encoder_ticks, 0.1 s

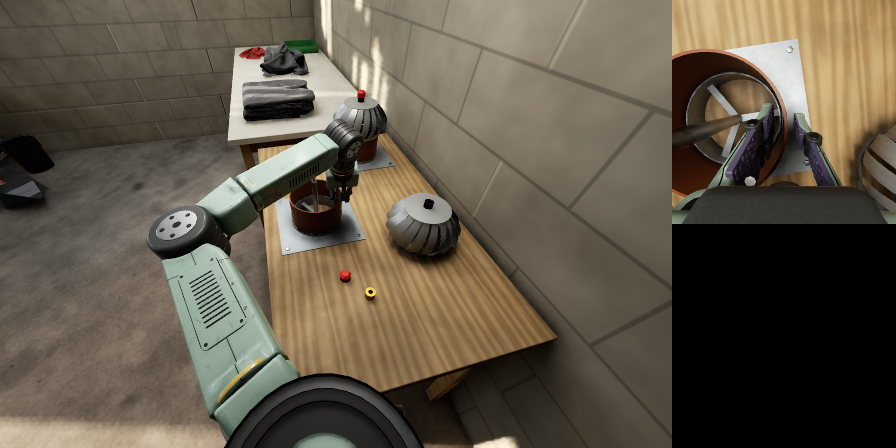R joints -38 89 83 93 106 84 126, 847 -87 844, 33 -3 -94, -2 -100 2, 25. Torso joints 621. Base. Head -6 45. Camera 237 -8 1352, 70 -7 -71, -10 -99 0
1617,3055,2995,3108,3256,3006,3482,25,621,0,0,2048,1980,2564

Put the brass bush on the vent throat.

1616,3055,2995,3109,3257,3005,3481,44,621,0,0,2048,1980,2564
